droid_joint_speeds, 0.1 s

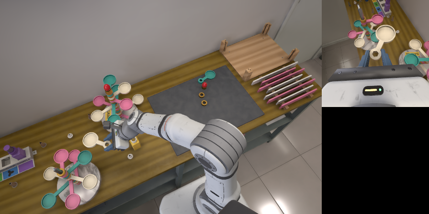R joints -25 7 130 75 34 68, 434 307 310, 19 68 -71, 96 -26 0, 33. Torso joints 611. Base. Camera 33 199 1193, 46 -17 -87, -42 -91 -5

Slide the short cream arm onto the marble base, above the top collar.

[-0.49, 0.20, -0.47, -0.37, -0.18, 0.73, 0.74, 0.000, 0.000, 0.000, 0.00]
